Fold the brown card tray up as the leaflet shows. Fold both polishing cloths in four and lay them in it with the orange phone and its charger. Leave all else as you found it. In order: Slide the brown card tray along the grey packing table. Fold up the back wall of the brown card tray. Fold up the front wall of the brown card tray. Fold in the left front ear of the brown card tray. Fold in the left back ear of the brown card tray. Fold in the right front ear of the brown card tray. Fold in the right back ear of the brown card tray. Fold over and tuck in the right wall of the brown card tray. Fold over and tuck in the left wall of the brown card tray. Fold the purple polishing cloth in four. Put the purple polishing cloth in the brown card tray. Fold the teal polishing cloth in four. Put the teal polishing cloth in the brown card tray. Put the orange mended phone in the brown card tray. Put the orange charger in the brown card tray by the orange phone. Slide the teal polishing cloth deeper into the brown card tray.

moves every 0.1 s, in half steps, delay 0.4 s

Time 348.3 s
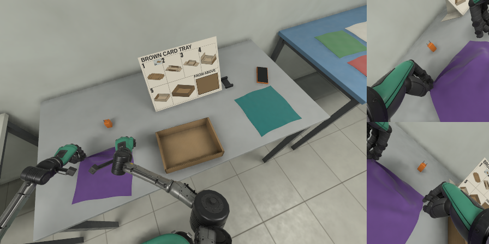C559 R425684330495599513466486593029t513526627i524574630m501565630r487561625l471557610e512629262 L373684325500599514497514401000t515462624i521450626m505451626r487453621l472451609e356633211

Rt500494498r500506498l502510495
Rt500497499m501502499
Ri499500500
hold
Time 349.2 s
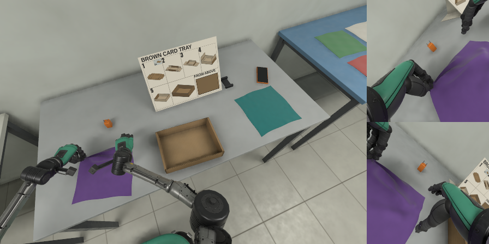C559 R425684330495599513466486593096t514487623i521606624m504607626r488607622l472604603e512629262 L373684325500599514497514401000t515462624i521450626m505451626r487453621l472451609e356633211

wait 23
R499502502t501511502i500492502m500495500r500495500l500497502
Rt501516502i500486502m500490500r500490500l501493504
R499504504498498499500t500517502i500485501m500489500r500489500l501491504
R497504503t500512500i500490499m500489499r500489500l501491504
R497504503498498499500t500511500i500491500m500489500r500489500l500493503
R497504503498500499500t500511500i500489500m500488500r500489500l500491502
R496504505496500499500t500505500i500489500m500488500r500489500l500487501
R496506505496498499500t500504500i500496500m500489500r500489500l500489500
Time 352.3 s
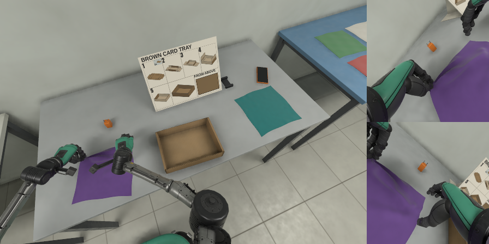C559 R425685330496599512465487593073t515505625i521590626m504595625r488595622l473595607e511629262 L373684325500599514497514401000t515462624i521450626m505451626r487453621l472451609e356633211

R498506506i500496500m500495500r500495500l500496500
R498506506498498499500t500502500m500497500r500496500l500498500
R496504505496498499500t500499500i500499500
R496504505t500507499i500496499m500497499
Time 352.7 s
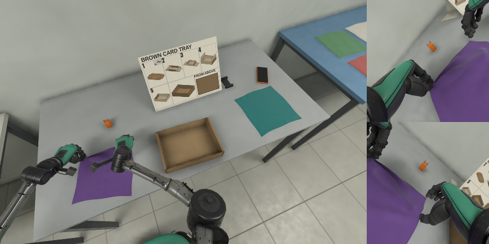C559 R424686331496599510464490593051t515514625i521578626m504580625r488581622l473581609e509629263 L373684325500599514497514401000t515462624i521450626m505451626r487453621l472451609e356633211

R496506505496498499500t500502500i501500500m500499500
R496506505t500505500i500497500m500498500
R496504505t500499500i500502500m500501500
R496504505498500499500i500501500
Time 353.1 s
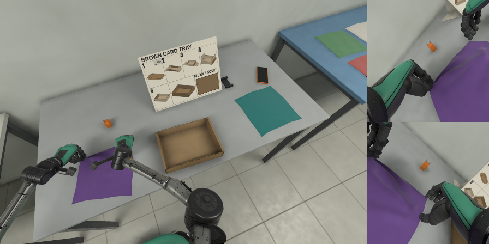C559 R424688332497600508463492593046t515516625i521576625m504577625r488577622l473579609e508629263 L373684325500599514497514401000t515462624i521450626m505451626r487453621l472451609e356633211

R496506505496498499500m500501500
R496506505
R499504504498498499500
R499504504
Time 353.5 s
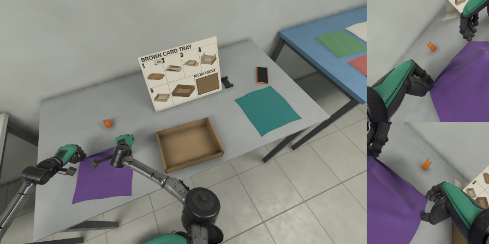C559 R423689333498600505462494592043t515518624i521576625m504576625r488577622l473579609e506629264 L373684325500599514497514401000t515462624i521450626m505451626r487453621l472451609e356633211

R499502504498500499500
R497504503498500499500
R499506502
R500510500
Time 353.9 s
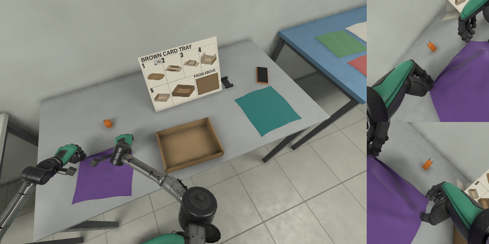C559 R422690334498600504461496592044t515518624i521576625m504577625r488577622l473579609e504628264 L373684325500599514497514401000t515462624i521450626m505451626r487453621l472451609e356633211

R500514500
R500516500
R500516500
R501512498
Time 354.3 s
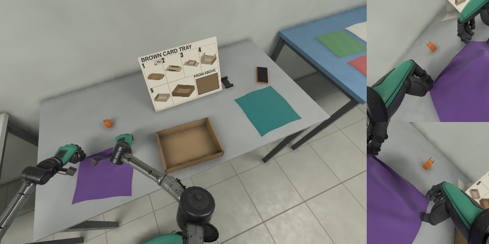C559 R422691335499600503461497592044t515518624i521576625m504577625r488577622l473579609e503629264 L373684325500599514497514401000t515462624i521450626m505451626r487453621l472451609e356633211

R501508498
L500500500
hold
hold
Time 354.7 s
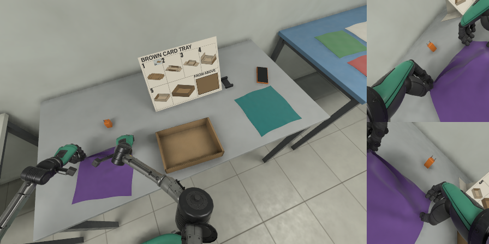C559 R422694335498600503461496592044t515517624i521576625m504577625r488577622l473579609e502629264 L373684325500599514497514401000t515462624i521450626m505451626r487453621l472451609e356633211

Rt500504500i500495500m500495500r500494500l500495500
hold
Ri500495500m500495500r500494500l500495500
Rt500504500i500495500m500495500r500494500l500495500
Ri500495500m500495500r500494500l500495500
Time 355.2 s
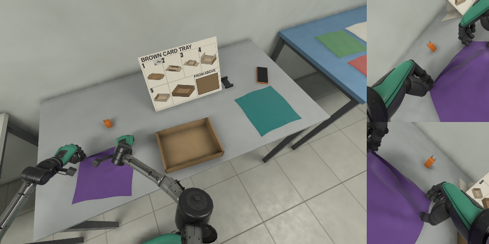C559 R422694335498600503461497592043t515518624i521575625m504576625r488576622l473578609e502629264 L373684324500599514497514401000t515462624i521450626m505451626r487453621l472451609e356633211

Rt501504500i500495500m500495500r500494500l500495500
Rt501504500i500495500m500495500r500494500l500495500
Rt501504500i500495500m500495500r500494500l500495500
Rt500504500i500494500m500495500r500494500l500495500
